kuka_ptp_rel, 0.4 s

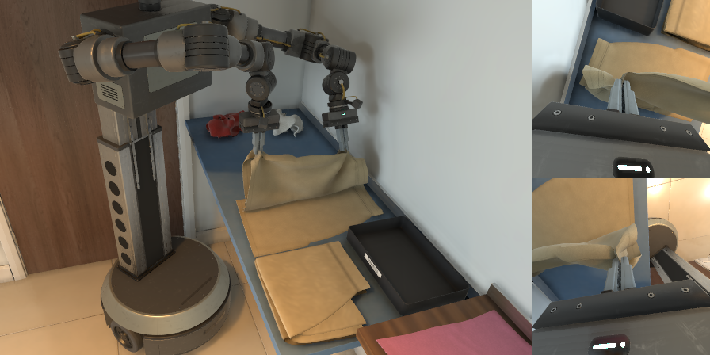R joints 107 -7 -108 101 -68 13 52, 430 38 240, 0 0 -100, -57 -82 0, 3. L joints 67 49 -64 100 -71 -20 98, 602 291 199, 42 -26 -87, -53 -85 0, 2. Torso joints 799. Base. Camera 1089 -931 924, -45 70 -56, 82 57 5

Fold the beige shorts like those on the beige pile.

R: PTP_REL {A1 3.05, A2 -2.44, A3 4.70, A4 2.33, A5 -2.03, A6 2.67, A7 5.40}
R: GRIP(4.5)
L: PTP_REL {A1 -0.88, A2 5.83, A3 2.52, A4 8.04, A5 0.31, A6 0.49, A7 4.20}
L: GRIP(0.1)
